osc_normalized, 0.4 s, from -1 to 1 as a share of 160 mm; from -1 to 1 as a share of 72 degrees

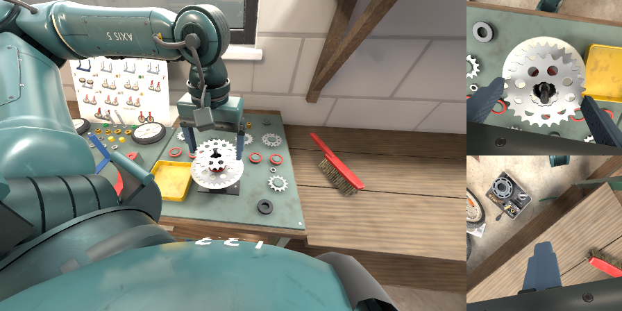R 361 -268 194, 0 0 -100, 0 100 0, 0. L 292 221 148, 0 0 -100, -37 93 0, 99. Base. Head 33 45. Camera 97 45 391, 59 39 -71, 55 -84 0

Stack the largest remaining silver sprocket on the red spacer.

[0.000, 0.000, 0.000, 0.000, 0.000, 0.000, 1.00, 0.000, 0.000, -0.055, 0.000, 0.000, 0.000, -0.59, 0.000, 0.000, 0.000, 0.000, 0.000]
